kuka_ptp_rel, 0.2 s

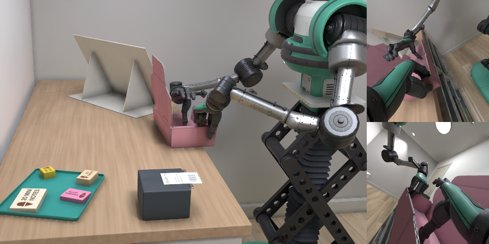R joints 24 26 -32 77 126 -70 -96, 430 -11 929, -2 81 -59, -2 59 81, 96, tips 14 -37 105, 21 130 107, 4 130 108, -13 131 104, -31 125 83. L joints 13 38 -25 114 71 -72 -46, 376 99 904, 2 -12 -99, -18 98 -12, 7, tips 14 -36 123, 23 -57 124, 5 -58 124, -10 -43 56, -22 -42 51. Torso joints 334. Base. Camera 652 1472 1403, -13 -94 -31, -99 12 5

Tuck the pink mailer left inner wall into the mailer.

L: PTP_REL {A1 -4.15, A2 -0.11, A3 3.78, A4 -1.22, A5 6.68, A6 3.78, A7 -6.84}
L: GRIP(0.2)
L: SET_thumb({thumb_x 1.0, thumb_y -0.2, thumb_z -0.5})
L: SET_middle({middle_x 0.1, middle_y 1.2, middle_z -1.3})
